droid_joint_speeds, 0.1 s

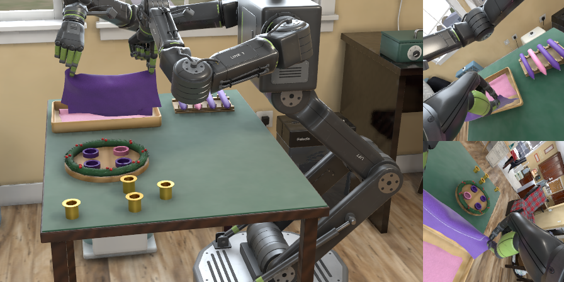R joints 80 12 -52 61 83 -81 -51, 606 -11 184, 22 0 -98, 2 100 1, 0, tips 16 37 123, 17 52 123, 7 45 62, -10 42 56, -22 42 51. L joints 78 27 -62 113 86 -78 4, 385 -18 182, 0 0 -100, -19 98 0, 0, tips 15 -38 124, 17 -52 124, 7 -45 63, -10 -43 56, -22 -42 51. Torso joints 307. Base. Camera 594 1853 720, -19 -91 -38, -98 20 1

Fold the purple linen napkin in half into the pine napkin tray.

[-0.14, 0.04, 0.03, -0.19, 0.03, 0.06, -0.42, 1.00, 0.000, 0.000, 0.000, 0.000, 0.000, 0.000, 0.000, 0.000, 0.000, 0.000, 0.000, 0.000, 0.000, 0.000, 0.000, -0.11, -0.21, -0.21, -0.16, -0.37, 0.14, 0.15, 1.00, 0.000, 0.000, 0.000, 0.000, 0.000, 0.000, 0.000, 0.000, 0.000, 0.000, 0.000, 0.000, 0.000, 0.000, 0.000, 0.000, 0.000, 0.000, 0.00]
